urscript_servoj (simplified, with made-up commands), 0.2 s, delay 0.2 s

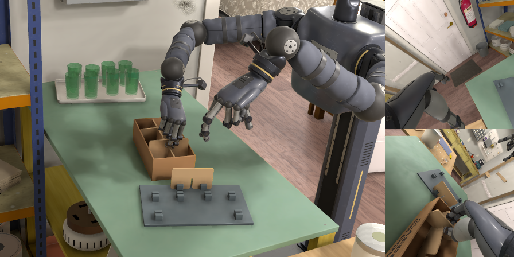R joints 77 35 -84 87 89 -46 -35, 607 -59 889, 25 2 -97, 20 98 7, 4, tips 14 38 125, 24 58 125, 5 56 126, -10 43 56, -22 42 51. L joints 96 37 -58 56 64 -86 13, 707 344 1155, 0 0 -100, -100 0 0, 96, tips 15 12 123, 23 -106 124, 6 -106 125, -10 -40 67, -22 -39 60. Torso joints 650. Base. Camera 1432 1296 1771, -49 -74 -46, -85 51 9
right: servoj([1.3407, 0.6115, -1.4617, 1.5192, 1.5608, -0.8024, -0.6184])
right: rq_move(243)
right: set_thumb([0.014, 0.038, 0.125])
right: set_index([0.024, 0.058, 0.125])
right: set_middle([0.005, 0.056, 0.126])
right: set_ring([-0.010, 0.043, 0.056])
right: set_little([-0.022, 0.042, 0.051])
left: servoj([1.6808, 0.6483, -1.0167, 0.9759, 1.1092, -1.5019, 0.2265])
left: rq_move(0)
left: set_thumb([0.015, 0.012, 0.123])
left: set_index([0.023, -0.106, 0.124])
left: set_middle([0.006, -0.106, 0.125])
left: set_ring([-0.010, -0.040, 0.067])
left: set_little([-0.022, -0.039, 0.060])
set_torso([0.650])
set_base([0.000, 0.000, 0.0000])

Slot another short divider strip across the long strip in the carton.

right: servoj([1.3420, 0.6116, -1.4618, 1.5199, 1.5599, -0.8037, -0.6169])
right: rq_move(210)
right: set_thumb([0.015, 0.029, 0.124])
right: set_index([0.024, 0.062, 0.125])
right: set_middle([0.006, 0.062, 0.125])
right: set_ring([-0.010, 0.041, 0.063])
right: set_little([-0.022, 0.039, 0.058])
left: set_ring([-0.010, -0.040, 0.066])
left: set_little([-0.022, -0.039, 0.059])
